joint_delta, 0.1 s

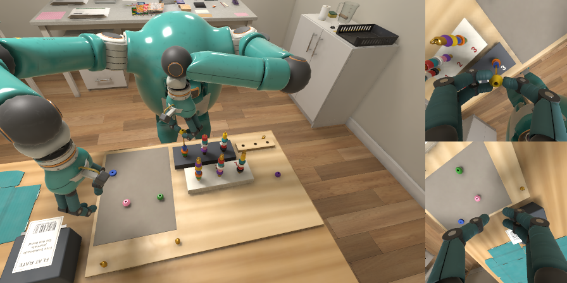R joints 125 75 -86 87 107 -93 66, 560 -282 173, 0 0 -100, 89 -46 0, 22, tips 0 -21 146, 12 19 147, -12 19 147. L joints 122 34 -67 109 -79 97 -32, 372 -48 146, 1 1 -100, -71 -71 -2, 13, tips 0 18 129, 12 -13 131, -12 -12 131. Torso joints 383. Base. Camera 840 -95 622, -65 20 -74, 24 97 5

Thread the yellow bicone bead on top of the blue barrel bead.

Rt500500500i500500500m500500500 L488499491506485491501487t500498499i500501499m500502499 B500500500
